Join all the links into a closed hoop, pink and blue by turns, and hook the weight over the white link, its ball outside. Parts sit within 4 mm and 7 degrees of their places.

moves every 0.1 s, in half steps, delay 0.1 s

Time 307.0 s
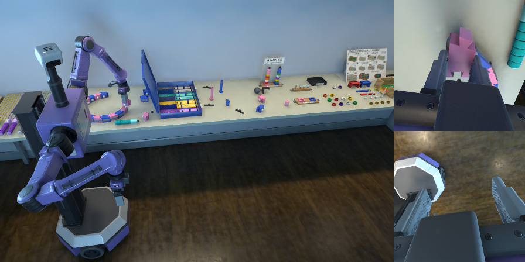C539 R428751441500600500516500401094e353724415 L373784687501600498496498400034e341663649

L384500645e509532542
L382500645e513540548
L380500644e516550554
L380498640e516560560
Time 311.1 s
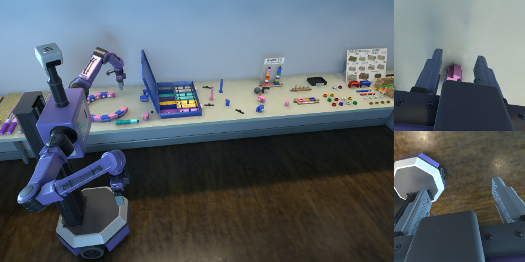C539 R428751441500600500516500401094e353724415 L363790740500600500514500401049e356691669

L636498514500480498500
L614498511500484498500
L580498508500490498500
L546498505500494498500
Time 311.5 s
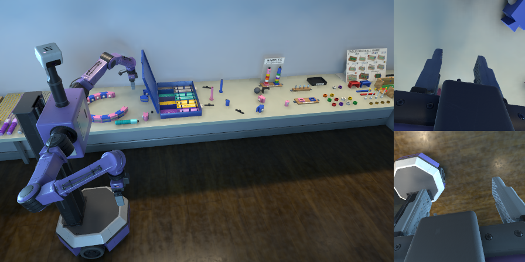C539 R428751441500600500516500401094e353723415 L383790742500600500524500403049e364699669

hold
hold
hold
hold
L524502509504500490500
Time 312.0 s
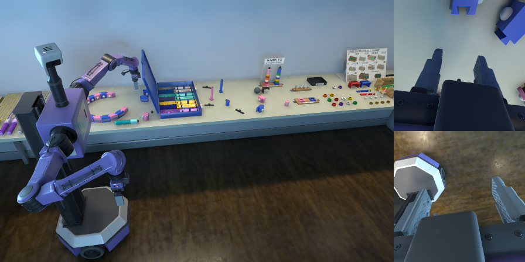C539 R428751441500600500516500401094e353723415 L386790743501600500525499403049e364700669

L553504516505500480500
L577506524509500470500
L583510528509500466500
L577524526507500470500
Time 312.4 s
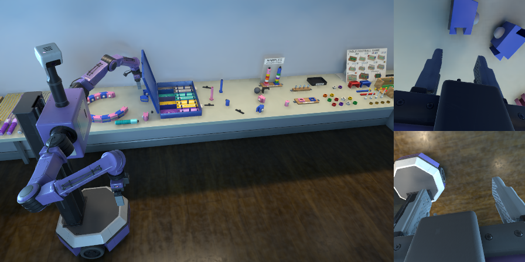C539 R428751441500600500516500401094e353723415 L396791746514599503525500403049e363703671

L561542520505500478500
L544558515504500486500
L530562509
L516548506
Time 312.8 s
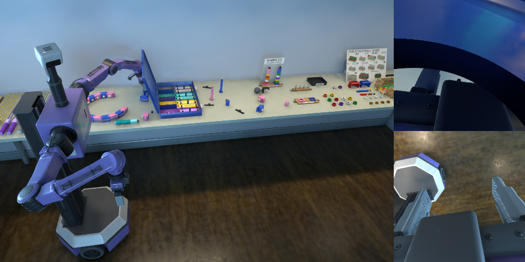C539 R428751441500600500516500401094e353723415 L405799749524597505525499403049e363714673

hold
hold
hold
hold
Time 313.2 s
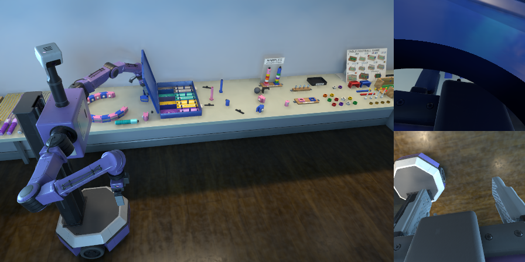C539 R428751441500600500516500401094e353723415 L406802749524597506525500403049e363717674

hold
L500500500500500500460
L500500500500500500460
L500500500500500500460
hold
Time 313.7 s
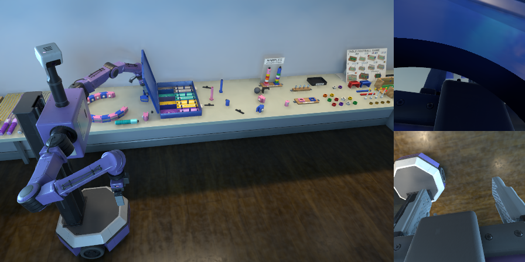C539 R428751441500600500516500401094e353723415 L406802749524597506525500403034e363717674

L490498496
L470494489
L447492484
L431492478e484428494
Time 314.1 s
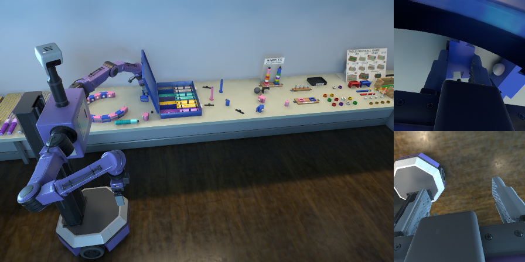C539 R428751441500600500516500401094e353723415 L402802748525597506525500403034e362712674

L427498476e482436493
L429504476e480448497
L443508482e480464499
L466506489e484480500
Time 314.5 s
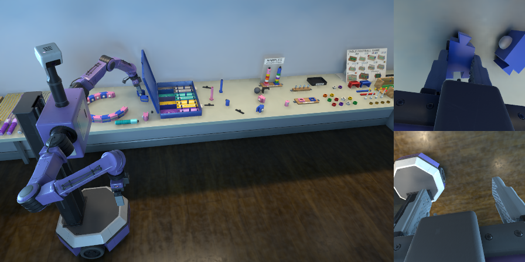C539 R428751441500600500516500401094e353723415 L391802744525597506525500403034e359703673

hold
hold
hold
hold
L500500500500500500515
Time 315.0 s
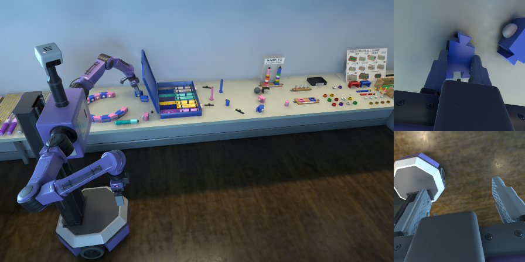C539 R428751441500600500516500401094e353723415 L389802743524597506525500403034e358702673

hold
hold
hold
L500500500498500508500
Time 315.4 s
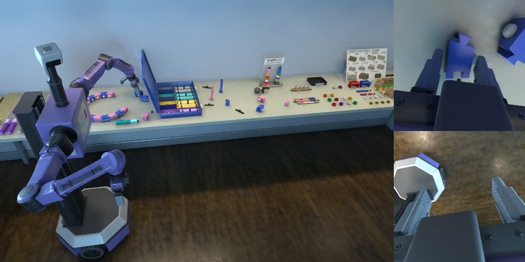C539 R428751441500600500516500401094e353723415 L389802743524597506525500403049e358702673

L500500500495500522500
L500502500493500534500
L500502500491500540500
L498502498491500534500
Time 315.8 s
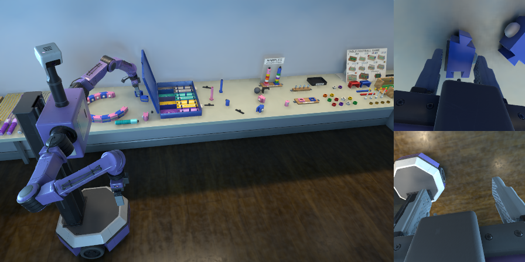C539 R428751441500600500516500401094e353723415 L389802743509600502525500403049e363707672

L498502498
hold
hold
hold
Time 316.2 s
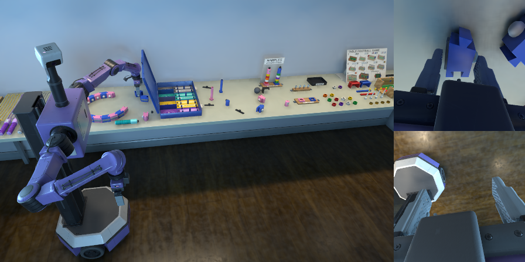C539 R428751441500600500516500401094e353723415 L388803743500600500525499403049e366711671

hold
L500500500500500500460
L500500500500500500460
L500500500500500500460
L500500500500500500490
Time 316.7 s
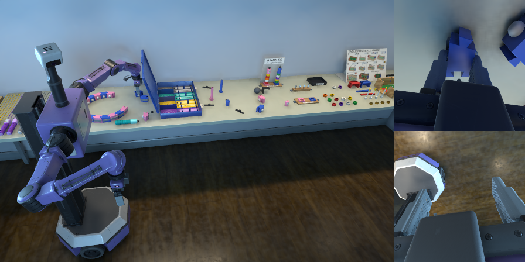C539 R428751441500600500516500401094e353723415 L388803743500600500525499403035e366711671

L500494500500500500490
L500466500500500500490
L494436500502502500500
L466412493502514500500
